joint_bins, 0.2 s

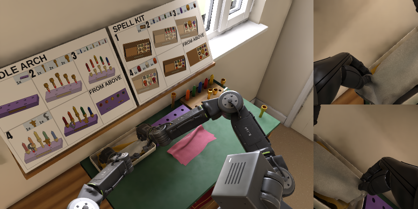R joints 108 26 -123 99 44 -56 98, 622 -83 109, 24 0 -97, 97 -1 24, 0, tips 13 32 105, 18 44 106, 3 43 107, -10 39 103, -24 40 92. L joints 107 27 -124 99 42 -54 98, 625 89 101, 24 0 -97, -97 1 -24, 0, tips 13 -40 102, 18 -48 106, 5 -46 105, -11 -42 102, -23 -43 92. Torso joints 649. Base. Camera 23 340 1091, 52 -46 -72, -66 -75 0

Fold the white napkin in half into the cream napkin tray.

126 122 125 115 138 137 120 0 128 128 128 128 128 128 128 128 128 128 128 128 128 128 128 125 124 128 115 139 135 118 0 128 128 128 128 128 128 128 128 128 128 128 128 128 128 128 128 128 128 128
